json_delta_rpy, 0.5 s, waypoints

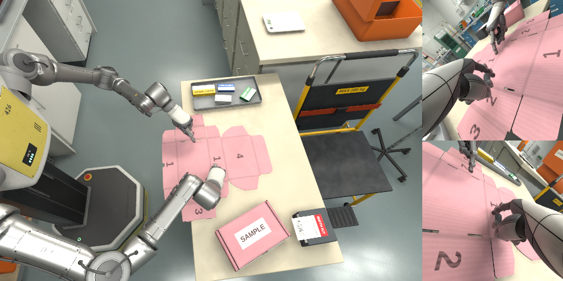R 726 -108 766, 3 5 -100, 44 90 6, 0, tips 27 85 101, 32 120 130, 6 43 70, -10 40 64. L 622 138 787, 13 -9 -99, -75 64 -15, 0, tips 27 -86 102, 31 -110 134, 6 -43 71, -11 -41 63. Base. Camera 671 -430 1728, 6 48 -88, 99 -12 0

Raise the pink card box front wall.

{"right": {"position": {"x": 8.7, "y": -6.0, "z": -2.3}, "rotation": {"roll": -3.2, "pitch": 1.9, "yaw": 11.1}, "thumb": {"thumb_x": 0.0, "thumb_y": -0.3, "thumb_z": 0.8}, "index": {"index_x": 0.5, "index_y": -14.4, "index_z": 4.2}, "middle": {"middle_x": -0.5, "middle_y": -0.5, "middle_z": -0.9}, "ring": {"ring_x": 0.0, "ring_y": 0.0, "ring_z": -0.1}}, "left": {"position": {"x": -145.8, "y": -45.3, "z": -19.6}, "rotation": {"roll": -10.7, "pitch": -12.8, "yaw": 19.8}, "thumb": {"thumb_x": -0.1, "thumb_y": -0.4, "thumb_z": 0.4}, "index": {"index_x": -0.5, "index_y": -8.5, "index_z": -2.7}, "middle": {"middle_x": -0.3, "middle_y": 0.9, "middle_z": -0.6}, "ring": {"ring_x": 0.0, "ring_y": 0.0, "ring_z": -0.1}}, "base": {"forward": 0.2, "left": -0.2, "turn_left": 0.0}}
